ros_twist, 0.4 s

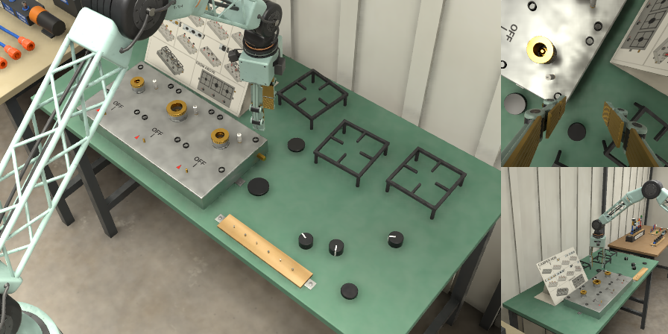R 934 80 108, -1 1 -100, 92 39 -1, 75. Camera 22 -810 1435, 43 46 -78, 67 -74 -6

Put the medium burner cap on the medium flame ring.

twist: {linear: {x: 0.057, y: -0.181, z: -0.058}, angular: {x: 0.00, y: 0.00, z: 0.00}}
gripper: {position: 0.075}
